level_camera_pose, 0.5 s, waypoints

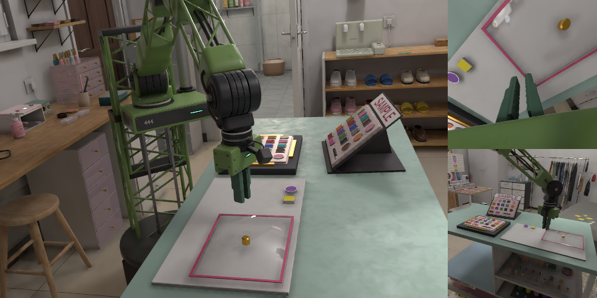R -1 437 854, 0 100 1, -60 1 -80, 13. Base. Camera 495, -3 34 94, 100 10 0
R500609464500600501440501420013 B500500500

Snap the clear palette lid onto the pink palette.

R500611436500600501476501403013
